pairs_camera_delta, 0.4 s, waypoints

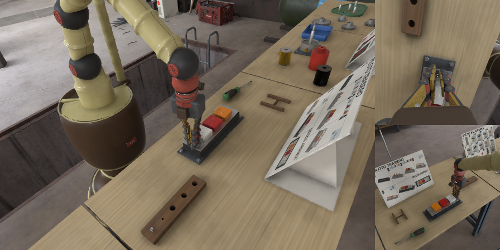R 16 52 807, 9 76 65, -90 -21 38, 9. Base. Camera 628, -8 -76 -65

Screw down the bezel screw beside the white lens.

position x=-4 y=-2 z=+4 rotation rx=+4.5 ry=+36.5 rz=+31.3 grip=-3 | base forward=+0 left=+0 turn_left=+0.0
